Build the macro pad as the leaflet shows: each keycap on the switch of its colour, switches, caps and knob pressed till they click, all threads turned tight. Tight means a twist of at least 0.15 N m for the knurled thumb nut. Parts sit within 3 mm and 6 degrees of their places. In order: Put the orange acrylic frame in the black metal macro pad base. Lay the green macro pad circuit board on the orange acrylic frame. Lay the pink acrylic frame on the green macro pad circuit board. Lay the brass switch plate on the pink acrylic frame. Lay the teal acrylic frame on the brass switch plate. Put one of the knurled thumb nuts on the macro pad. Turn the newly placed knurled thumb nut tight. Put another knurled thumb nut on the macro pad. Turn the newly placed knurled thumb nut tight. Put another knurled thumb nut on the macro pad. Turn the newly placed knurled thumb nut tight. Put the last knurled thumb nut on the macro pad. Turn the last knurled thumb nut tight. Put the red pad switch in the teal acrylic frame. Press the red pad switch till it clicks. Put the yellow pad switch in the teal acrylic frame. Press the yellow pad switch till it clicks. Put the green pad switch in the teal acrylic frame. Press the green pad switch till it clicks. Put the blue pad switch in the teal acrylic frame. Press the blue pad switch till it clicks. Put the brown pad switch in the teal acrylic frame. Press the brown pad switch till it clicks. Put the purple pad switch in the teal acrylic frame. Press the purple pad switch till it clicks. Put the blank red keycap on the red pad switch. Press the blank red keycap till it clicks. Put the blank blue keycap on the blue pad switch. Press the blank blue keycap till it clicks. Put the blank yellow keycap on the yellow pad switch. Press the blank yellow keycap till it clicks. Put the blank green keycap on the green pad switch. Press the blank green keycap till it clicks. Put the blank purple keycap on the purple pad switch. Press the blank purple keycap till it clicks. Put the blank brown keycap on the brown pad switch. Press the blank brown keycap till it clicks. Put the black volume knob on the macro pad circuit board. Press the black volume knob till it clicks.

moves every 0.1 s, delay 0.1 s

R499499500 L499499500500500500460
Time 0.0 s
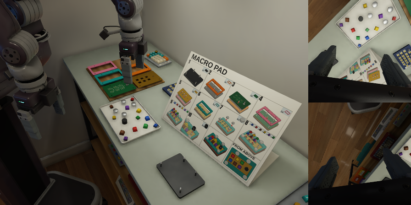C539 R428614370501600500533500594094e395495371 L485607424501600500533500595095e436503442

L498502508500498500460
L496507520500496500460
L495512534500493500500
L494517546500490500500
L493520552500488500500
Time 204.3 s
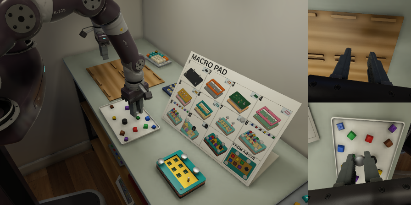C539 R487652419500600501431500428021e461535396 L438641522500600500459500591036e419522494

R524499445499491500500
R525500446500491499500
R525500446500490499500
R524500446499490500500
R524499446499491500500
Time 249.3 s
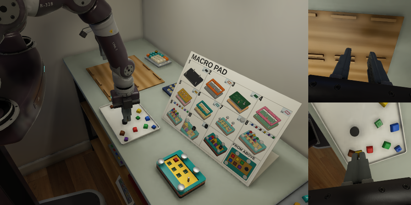C539 R480652412499600501595501533003e458532392 L438641522500600500459500591036e419522494

R541500457499494499500
R541500457499494499500
R542500458500495499500
R542500458500495500500
R542500457499494500500
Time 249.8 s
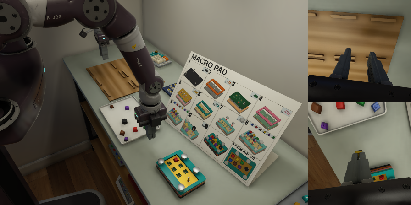C539 R503652390499600501591500542003e470535375 L438641522500600500459500591036e419522494

R542500457499494499500
R541500459500494499500
R538502461500495499500
R526508472500496499500
R513513485
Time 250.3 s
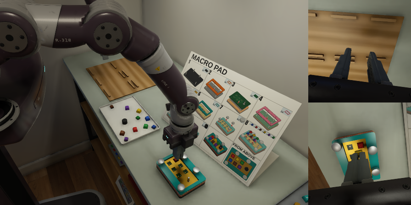C539 R523654370499600501586500551003e479544361 L438641522500600500459500591036e419522494

R504509494499499499500
R501503499
hold
hold
R499501499
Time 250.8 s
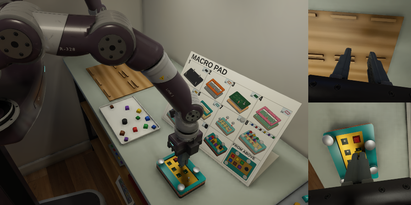C539 R524657369500600500586500552003e480546361 L438641522500600500459500591036e419522494

R499504499
R500505499
R500505500
R499504499
R498503499
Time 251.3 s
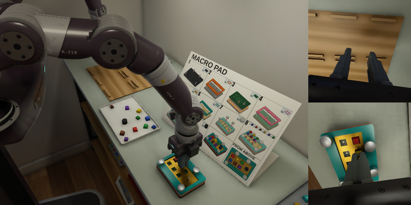C539 R525659369500600500586500552003e480549361 L438641522500600500459500591036e419522494

R499503499
R499503499
R499502499
hold
hold
R499504499
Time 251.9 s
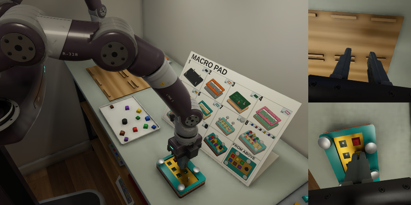C539 R524661369500600500586500552003e480550361 L438641522500600500459500591036e419522494

R500507499
R500509499
R500512499
R500513499
R500511499
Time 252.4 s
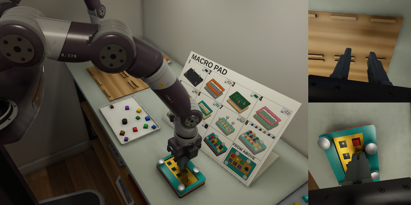C539 R524661369500600500586500552003e481552361 L437641522500600500459500591036e419523494

R500504499
R500497499
R500495499
hold
hold
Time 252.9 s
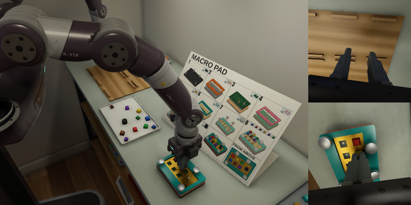C539 R524661369499600500586501552003e481550361 L439642522500600500459500591036e419523494

hold
hold
R500496499500500500510
hold
hold
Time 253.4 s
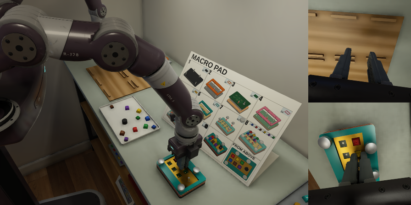C539 R525660369500600500586500552013e480549361 L438641522500600500459500591036e419522494

hold
R498498499
R498488501
R496478506500499500500
R486480521500497500500
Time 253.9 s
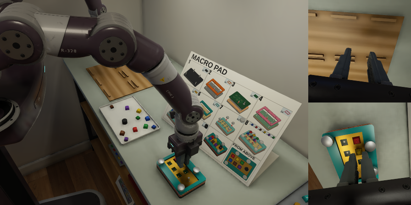C539 R524655370500600500585500552013e479545362 L438641522500600500459500591036e419522494

R475489537500496500500
R470496545500496500500
R469498548500496501500
R469500548501496501500
R469500548501495500500
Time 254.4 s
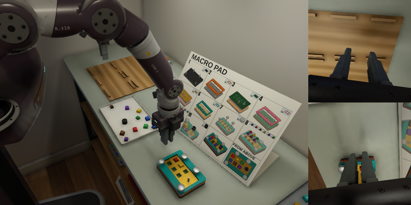C539 R509652394500600500581500558013e472539377 L438642522500600500459500591036e419522494

R469499548501495500500
R469499548500496501500
R469500548500496501500
R470501548501495500500
R472507544501495500500
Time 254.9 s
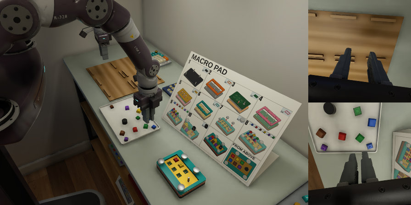C539 R493652420500600499576500565013e461539394 L438642522500600500459500591036e419522494

R475514538501496500500
R484519524501497500500
R492520511
R497513503
hold
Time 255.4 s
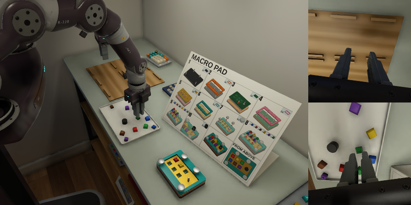C539 R486661432500600500573500569013e457547402 L438642522500600500459500591036e419522494

hold
hold
R499503499500499500500
R499506499
R499506499500499500500
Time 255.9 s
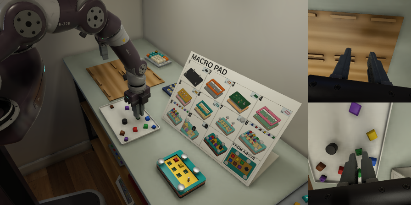C539 R485662432500600500572500569013e457549402 L438641522500600500459500591036e419522494

R500504499
hold
R499500498
hold
hold
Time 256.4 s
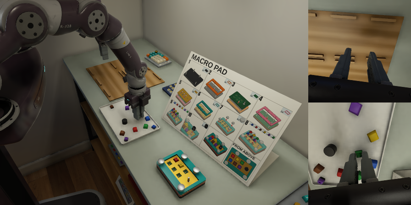C539 R485664432500600500572500570013e457550403 L438641522500600500459500591036e419522494

R499499499501500500487
hold
hold
hold
R500497499
R501486497500503500500
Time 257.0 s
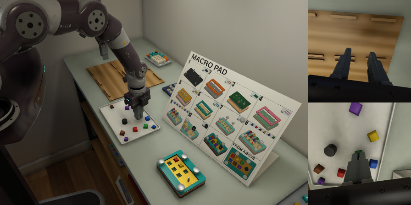C539 R485664432500600501572500570003e458549402 L438641522500600500459500591036e419522494

R503474492500508500500
R511473478499520501500
R520478463499532501500
R527487453499537500500
R529496448499538500500
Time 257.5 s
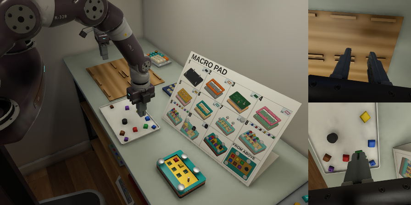C539 R492653421499600501592500540003e462539393 L438641522500600500459500591036e419522494

R529500447499537500500
R529500447499537499500
R529500447499537499500
R530500447499537500500
R530500447499537500500
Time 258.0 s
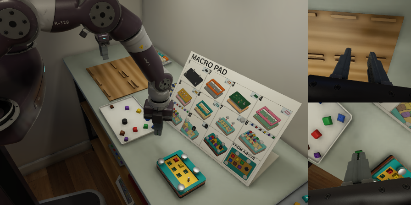C539 R508653393499600501596501472003e473539374 L438641522500600500459500591036e419522494

R530500447499537499500
R529500448499536499500
R527501451499534500500
R519507465499524500500
R510513481499514499500
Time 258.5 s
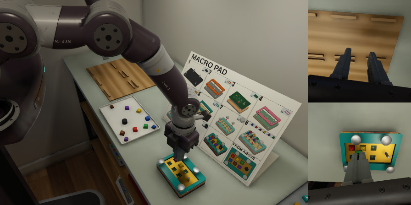C539 R524653366499600501559502419003e480544358 L438641522500600500459500591036e419522494

R504510493499507499500
hold
hold
hold
R499501499
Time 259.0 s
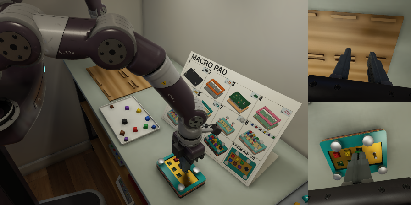C539 R526657364499600500551500414003e481547358 L438641522500600500459500591036e419522494

R499503499
R499504499
R499504499
R499504499
R499503499
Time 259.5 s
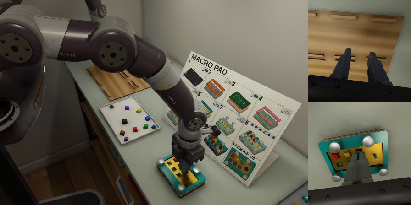C539 R526659363499600500551501414003e481549358 L438641522500600500459500591036e419522494

R499503499
R499503499
R499502499
hold
hold
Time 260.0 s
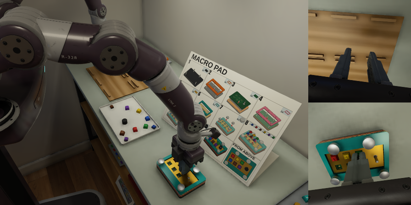C539 R526660363500600500551501414003e481550358 L438641522500600500459500591036e419522494

R499504499
R499507499
R498509500
R498512500
hold
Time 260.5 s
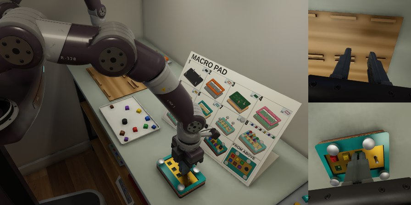C539 R526661363501600500551500414003e481551358 L438641522500600500459500591036e419523494

R498511499
R498504499
R498497499
R498495499
hold
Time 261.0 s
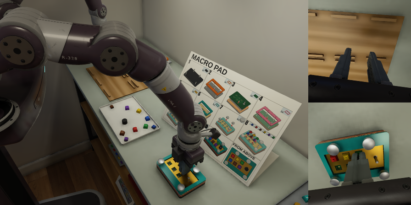C539 R526661363499600500551501414003e481550358 L439642522500600500459500591036e419523494

hold
hold
hold
R498496500500500500510
hold
hold
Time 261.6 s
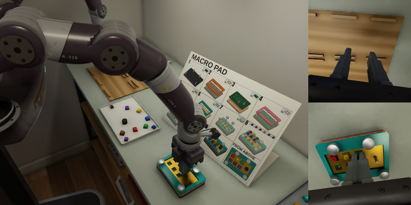C539 R526660363500600500551500414013e481549358 L438641522500600500459500591036e419522494

hold
R500498499500499500500
R499488500500497500500
R497478505500492500500
R490480522500477500500
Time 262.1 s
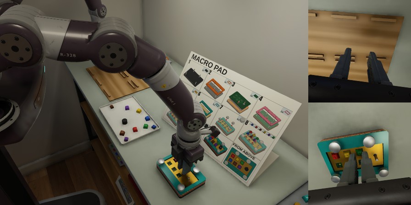C539 R525656364500600500555500416013e480545358 L438641522500600500459500591036e419522494

R482489539501462500500
R478495548501455500500
R478498550501454500500
R478499550501454500500
R477500550501454501500
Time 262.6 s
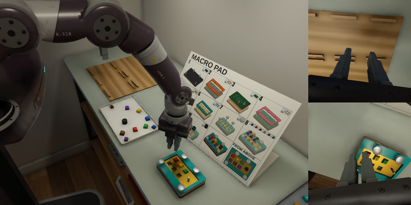C539 R516652387500600500597500475013e474540374 L438642522500600500459500591036e419522494

R477500550501454501500
R478501549501454500500
R479507545501454500500
R482514539501457500500
R489519525501469500500
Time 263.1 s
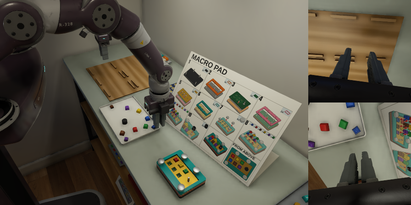C539 R504654413500600500582500557013e467544390 L438641522500600500459500591036e419522494

R495520511501482500500
R498512503501493501500
R499504500
R499500499
hold
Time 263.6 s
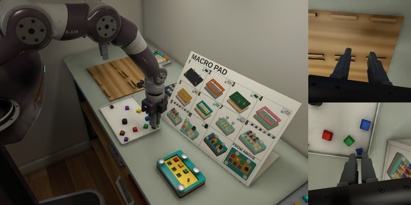C539 R502661418499600500566501575013e467549392 L438641522500600500459500591036e419522494

hold
R500502499
R501505499
R500506498500501499500
R499505498
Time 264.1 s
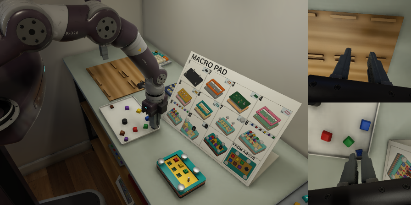C539 R502663418499600500566500575013e467551393 L438641522500600500459500591036e419522494

R499502499
hold
hold
R500500499501499500487
hold
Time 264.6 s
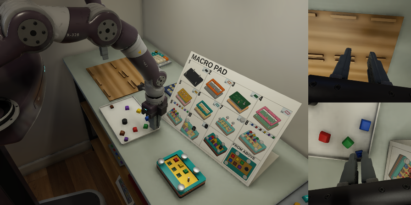C539 R502664418500600500566500575004e467552393 L438641522500600500459500591036e419522494

R500500499500500500500
R500497499
R500487498500498500500
R501477493500493500500
R505473479500480500500
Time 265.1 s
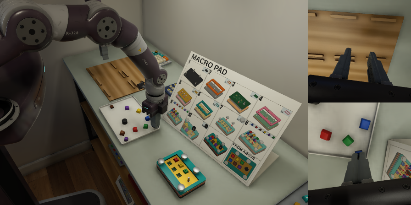C539 R503659417500600500563499578003e467547392 L438642522500600500459500591036e419522494

R509476465500467500500
R513485454500461501500
R515495448500461501500
R515500446500461500500
R515500446500461500500
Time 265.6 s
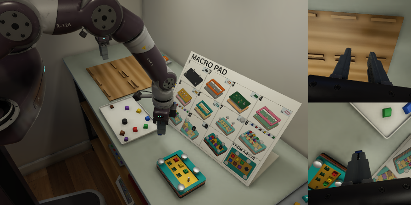C539 R510652394500600501500499600003e472539377 L438641522500600500459500591036e419522494

R514500447500462500500
R513501452500465499500
R508507467499476499500
R504513483499486500500
R501511494
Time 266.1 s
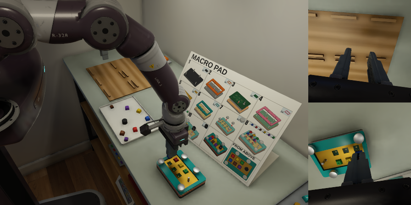C539 R516656374500600501450499586003e477542364 L438641521500600500459500591036e419522494

hold
hold
hold
hold
hold
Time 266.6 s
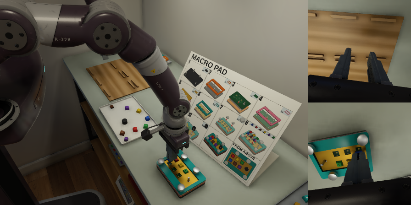C539 R516657373500600500449500586003e477542364 L438641522500600500459500591036e419522494

R499502498
R498504498
R498505498
R499505499
R499504499
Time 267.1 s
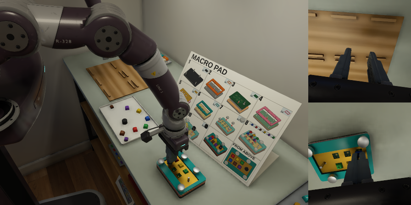C539 R516659373500600500449500586003e478544364 L438641522500600500459500591036e419522494

R499503499
R499503499
R500503499
R500502499
hold
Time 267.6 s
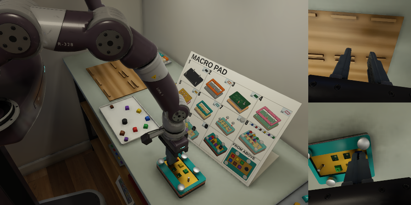C539 R516661373500600500449500586003e478546364 L438641522500600500459500591036e419522494

hold
R499504499
R499507499
R500510499
R500513499
hold
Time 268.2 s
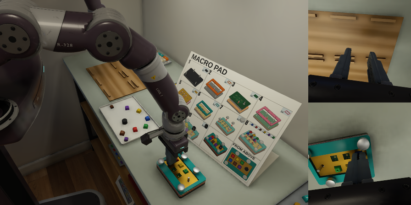C539 R516661373500600500449500586003e478547364 L438641522500600500459500591036e419523494

R500512499
R500505499
R500498499
R500496499
hold
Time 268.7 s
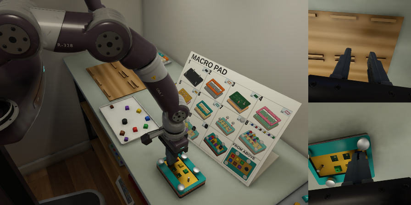C539 R516661373499600500449499586003e478546364 L438642522500600500459500591036e419523494

hold
hold
hold
hold
R500497499500500499510
hold
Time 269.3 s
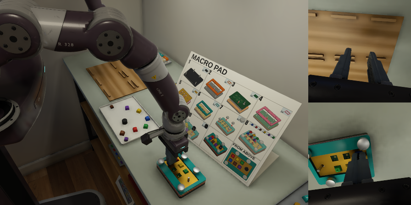C539 R516661373500600500449499586003e478546364 L438641522500600500459500591036e419522494

hold
hold
R498493500500499501500
R497480501500497500500
R489477512500491500500
